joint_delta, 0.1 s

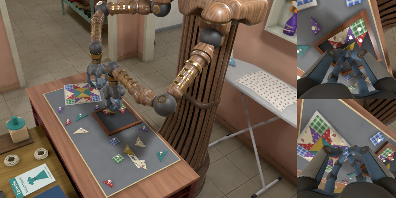R joints 62 78 -110 123 68 -80 -12, 529 -255 971, 0 0 -100, 22 98 0, 17, tips 0 -19 179, 19 0 179, 0 18 179, -18 0 179. L joints 28 64 -99 112 63 -91 103, 526 -18 956, 0 -1 -100, -95 -30 0, 5, tips 0 11 179, 12 0 179, 0 -13 179, -12 0 179. Torso joints 469. Base. Camera 1103 1229 2078, -44 -66 -61, -86 51 6

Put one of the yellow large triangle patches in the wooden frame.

Rt500499500i500500500m500500500r499500500 L500500500500500500500495t500488494i484501490m501517490r517500490 B500500500
